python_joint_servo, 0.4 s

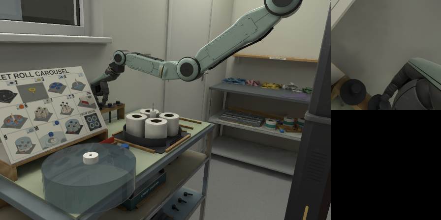R joints -9 44 55 0 -63 0, 847 137 1014, 0 0 -100, 99 15 0, 6, tips 19 37 148, 22 72 150, 8 53 83, -13 48 74. Torso joints 773. Base. Camera -119 988 1342, 53 -80 -27, -82 -56 5
arm.servo_j([-0.153, 0.775, 0.966, -0.004, -1.093, 0.008])
arm.gripper.move(0.006)
arm.move_thumb(0.019, 0.037, 0.148)
arm.move_index(0.022, 0.072, 0.150)
arm.move_middle(0.008, 0.053, 0.083)
arm.move_ring(-0.013, 0.048, 0.074)
torso.move(0.773)
base.move(0.000, 0.000, 0.000)

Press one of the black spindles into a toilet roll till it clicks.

arm.servo_j([-0.154, 0.813, 1.153, -0.005, -1.323, 0.008])
arm.gripper.move(0.000)
arm.move_thumb(0.021, 0.052, 0.144)
arm.move_index(0.024, 0.056, 0.145)
arm.move_middle(0.008, 0.053, 0.077)
arm.move_ring(-0.013, 0.050, 0.069)
